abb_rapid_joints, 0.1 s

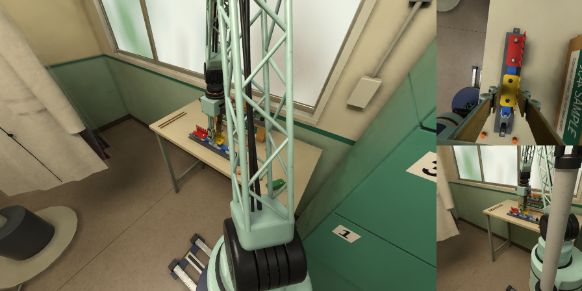R joints 42 27 125 0 28 -42, 473 -402 88, 0 0 -100, 0 -100 0, 42. Torso joints 80. Base. Camera 31 144 665, 45 -58 -68, -79 -61 0
MoveAbsJ [42.2,26.7,124.8,0.1,28.2,-42.1], vmax, fine, tool0;
g_MoveTo 41.6;
Set_torso [80.0];
Set_base [0.0,0.0,0.0];

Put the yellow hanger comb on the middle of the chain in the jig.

MoveAbsJ [42.3,27.2,124.5,0.3,28.6,-42.4], vmax, fine, tool0;
g_MoveTo 30.9;
Set_base [0.2,0.0,0.0];
